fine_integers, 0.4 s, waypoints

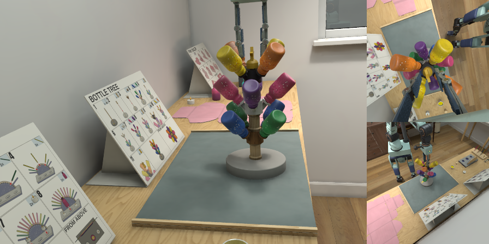R 467 280 351, 0 0 -100, -96 -30 0, 43. Base. Camera 58 1218 458, 55 -79 -28, -83 -55 -8
46714,27959,35100,25266,-18632,-35,4268,0,0,0

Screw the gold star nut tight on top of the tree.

46720,28047,35617,30987,-5057,-5,4569,5,3,1
